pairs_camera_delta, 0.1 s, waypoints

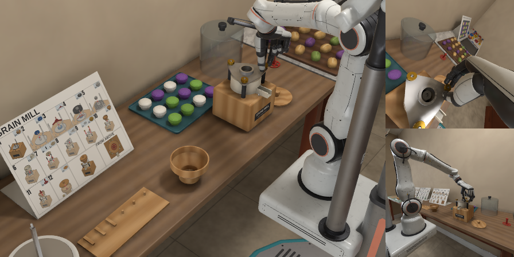R 258 -235 1970, 0 79 61, 41 -56 72, 22, tips 21 44 177, 34 87 179, 9 87 178, -14 56 91, -31 55 82. Base. Camera 1275, 1 -78 -63

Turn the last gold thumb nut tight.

position x=+1 y=-1 z=+0 rotation rx=+0.9 ry=-1.3 rz=-0.4 grip=-18 thumb thumb_x=+0 thumb_y=+6 thumb_z=-1 index index_x=-1 index_y=-4 index_z=-1 middle middle_x=+0 middle_y=-3 middle_z=-1 ring ring_x=+0 ring_y=+0 ring_z=+3 little little_x=+0 little_y=+0 little_z=+3 | base forward=+0 left=+0 turn_left=+0.0
